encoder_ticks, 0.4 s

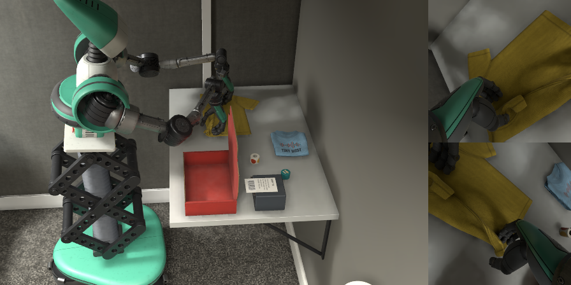R joints 65 0 -66 67 48 -96 65, 471 85 29, -56 6 -82, 82 -11 -57, 41, tips 15 17 125, 21 73 125, 4 73 125, -13 76 122, -29 74 110. L joints 52 30 -29 69 41 -96 5, 551 289 31, -53 7 -84, -83 12 54, 40, tips 15 -18 125, 21 -75 125, 4 -72 125, -13 -73 122, -28 -76 110. Torso joints 242. Base. Camera 142 -1758 1381, 15 78 -61, 98 -19 0
2788,2050,1293,2812,2600,959,2784,41,15,17,125,21,73,125,4,73,125,-13,76,122,-29,74,110,2635,2387,1718,2832,2517,952,2101,40,15,-18,125,21,-75,125,4,-72,125,-13,-73,122,-28,-76,110,242,0,0,2048

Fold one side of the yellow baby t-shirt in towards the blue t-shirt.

2781,2077,1267,2891,2540,974,2831,50,15,16,124,21,82,125,4,81,126,-13,78,121,-28,79,110,2596,2411,1740,2905,2514,999,2116,43,15,-18,125,21,-76,126,4,-76,125,-13,-76,122,-27,-78,109,242,0,0,2048
